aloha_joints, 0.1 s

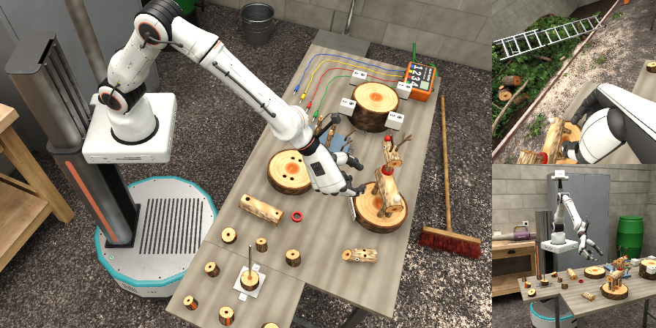R joints 24 28 97 -12 9 97, 792 -286 1089, 78 29 -56, 6 -92 -39, 23, tips 21 35 177, 21 97 178, 9 62 106, -14 57 94, -30 56 85. Torso joints 595. Base. Camera 450 -933 2026, 0 60 -80, 100 -1 0
[0.426, 0.492, 1.695, -0.203, 0.151, 1.685, 0.17, 0.021, 0.035, 0.177, 0.021, 0.097, 0.178, 0.009, 0.062, 0.106, -0.014, 0.057, 0.094, -0.030, 0.056, 0.085, 0.595, 0.000, 0.000, 0.000]

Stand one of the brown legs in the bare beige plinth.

[0.417, 0.490, 1.703, -0.191, 0.136, 1.683, 0.17, 0.021, 0.035, 0.177, 0.021, 0.097, 0.178, 0.009, 0.062, 0.106, -0.014, 0.057, 0.094, -0.030, 0.056, 0.084, 0.595, 0.000, 0.000, 0.000]
